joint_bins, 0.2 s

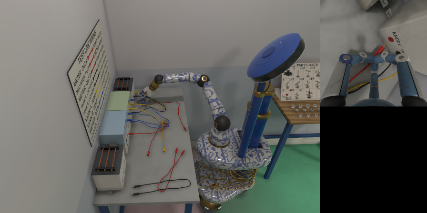R joints -105 -55 -96 81 -63 56 74, 636 -285 36, 57 -8 -82, 30 -91 29, 0, tips 0 -7 134, 7 3 131, -5 6 134. Torso joints 289. Base. Camera 474 1164 1134, 1 -78 -63, -100 1 -3

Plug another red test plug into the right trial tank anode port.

122 130 124 123 127 130 134 0 128 128 128 128 128 128 128 128 128 128 128 128 128
